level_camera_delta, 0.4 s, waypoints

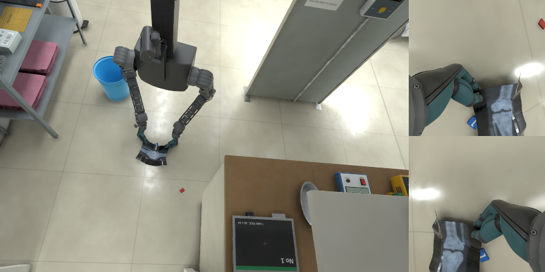R -207 1872 773, 51 48 -72, -57 81 14, 0, tips 15 40 124, 21 50 126, 5 49 125, -12 47 122. L -31 1873 741, -77 47 -43, -57 -82 12, 0, tips 16 -40 124, 22 -50 125, 5 -51 125, -12 -46 121. Base. Camera 1910, 13 90 42, 99 -15 0

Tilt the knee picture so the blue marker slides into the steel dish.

R499491498500500500501t500524489i498481490m500493496r501497499 L500491499500500500500t503474487i496518491m500508496r501501499 B500500500
